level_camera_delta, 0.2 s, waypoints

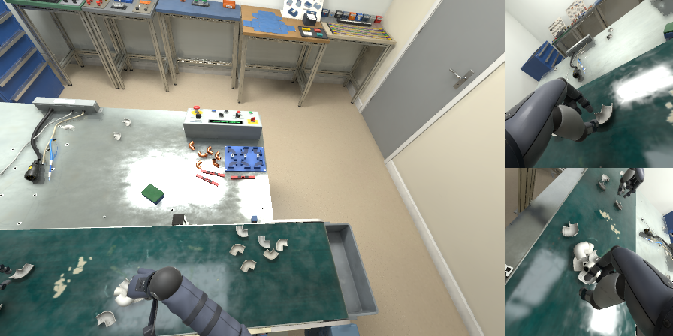R -220 806 42, 10 100 1, -99 10 6, 4, tips 15 33 124, 16 61 125, 6 44 74, -10 40 66, -21 39 60. L -664 820 78, -4 97 23, 28 23 -93, 6, tips 15 -32 124, 16 -62 126, 7 -44 75, -10 -40 66, -21 -39 60. Base. Camera 1011, 11 83 55, 99 -13 0

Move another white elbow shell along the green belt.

R445501464501470494501t500500500i500500500m499500500r500500499l500500500 L500500500500500500501t500500500i500500500m500500500l500500500 B500500500
